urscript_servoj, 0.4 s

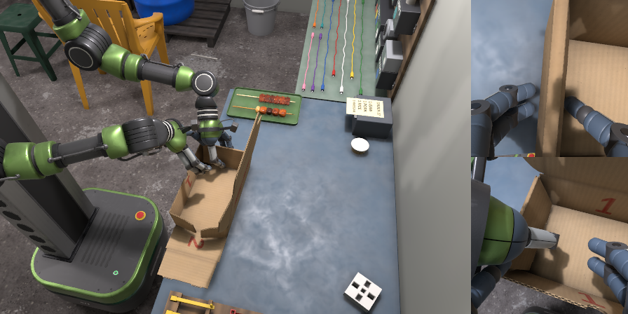R joints -28 2 90 40 -59 75, 536 70 875, 56 17 -81, 32 -95 1, 84, tips 0 -51 145, 12 50 146, -12 50 147. L joints 0 10 72 51 -73 68, 582 122 804, 32 -14 -94, -7 -99 12, 30, tips 0 24 145, 12 -23 147, -12 -23 147. Torso joints 714. Base. Camera 797 -524 1684, -16 59 -79, 97 22 -4
servoj([-0.4835, 0.0434, 1.5654, 0.7064, -1.0244, 1.3031]) # right
rq_move(86) # right
set_thumb([0.000, -0.051, 0.145]) # right
set_index([0.012, 0.050, 0.146]) # right
set_middle([-0.012, 0.050, 0.147]) # right
servoj([0.0029, 0.1690, 1.2574, 0.8881, -1.2769, 1.1912]) # left
rq_move(194) # left
set_thumb([0.000, 0.024, 0.145]) # left
set_index([0.012, -0.023, 0.147]) # left
set_middle([-0.012, -0.023, 0.147]) # left
set_torso([0.714])
set_base([0.000, 0.000, 0.0000])

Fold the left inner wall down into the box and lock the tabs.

servoj([-0.4834, 0.0437, 1.5640, 0.7069, -1.0236, 1.3022]) # right
set_thumb([0.000, -0.050, 0.145]) # right
servoj([0.0083, 0.1747, 1.2474, 0.8889, -1.2784, 1.1843]) # left
rq_move(205) # left
set_thumb([0.000, 0.025, 0.145]) # left
set_index([0.012, -0.015, 0.147]) # left
set_middle([-0.012, -0.016, 0.147]) # left
set_base([0.000, 0.000, 0.0002])
